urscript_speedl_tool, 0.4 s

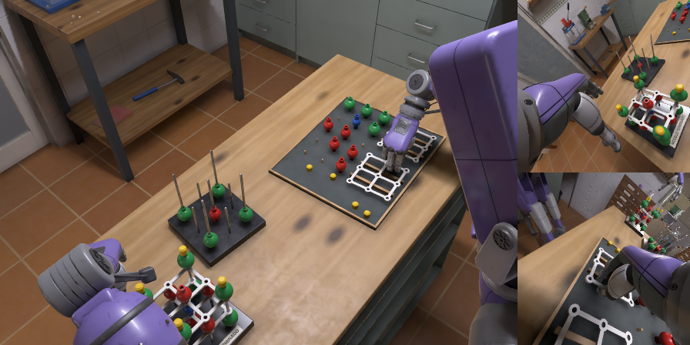R 320 944 894, -3 100 -4, -63 -5 -78, 2, tips 15 38 124, 24 54 125, 7 55 125, -10 41 62. L -271 702 410, 0 100 0, 30 0 -95, 96, tips 15 12 123, 21 -106 124, 4 -106 125, -13 -107 122. Base. Camera 978, -4 73 68, 100 6 0

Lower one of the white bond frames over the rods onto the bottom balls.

speedl(in_tool([-0.042, 0.070, -0.150, 0.00, 0.00, 0.02]), a=5) # right
rq_move(255) # right
set_thumb([0.000, 0.000, 0.000]) # right
set_index([0.000, 0.000, 0.000]) # right
set_middle([0.000, 0.000, 0.000]) # right
set_ring([0.000, 0.003, -0.007]) # right
speedl(in_tool([0.000, 0.000, 0.000, 0.00, 0.00, 0.00]), a=5) # left
rq_move(0) # left
set_thumb([0.000, 0.000, 0.000]) # left
set_index([0.000, 0.000, 0.000]) # left
set_middle([0.000, 0.000, 0.000]) # left
set_ring([0.000, 0.000, 0.000]) # left
set_base([0.000, 0.000, 0.000])
